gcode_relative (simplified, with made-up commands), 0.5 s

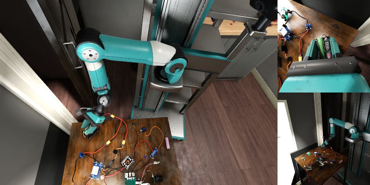R 518 -467 723, 70 -39 -60, -57 -81 -13, 37. Camera 710 -220 1462, -53 -1 -85, -14 99 7

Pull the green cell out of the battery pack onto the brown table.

G91 G1 X2.2 Y2.6 Z6.6 A-8.5 B5.7 C1.5 S37.2
